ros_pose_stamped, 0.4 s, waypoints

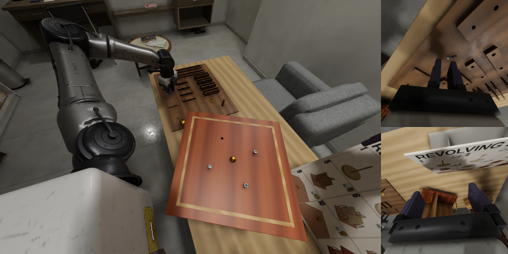R 627 5 300, 0 0 -100, 0 -100 0, 94. L 261 646 54, 1 0 -100, 81 59 1, 17. Base. Head 71 58. Camera 182 65 575, 17 50 -85, 95 -33 0
right_pose: {position: {x: 0.6268, y: 0.0046, z: 0.2996}, orientation: {x: -1.000, y: 0.000, z: 0.000, w: 0.000}}
right_gripper: {position: 0.0940}
left_pose: {position: {x: 0.2608, y: 0.6461, z: 0.0542}, orientation: {x: 0.454, y: 0.891, z: 0.002, w: 0.003}}
left_gripper: {position: 0.0169}
base: {forward: 0.0000, left: 0.0000, turn_left: 0.000}
head: {pan: 1.239, tilt: 1.009}

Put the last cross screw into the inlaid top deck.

right_pose: {position: {x: 0.6266, y: 0.0048, z: 0.2997}, orientation: {x: -1.000, y: 0.000, z: 0.000, w: 0.000}}
left_pose: {position: {x: 0.2593, y: 0.6417, z: 0.0551}, orientation: {x: 0.743, y: 0.669, z: 0.000, w: -0.001}}
left_gripper: {position: 0.0165}
base: {forward: -0.0002, left: 0.0000, turn_left: 0.000}
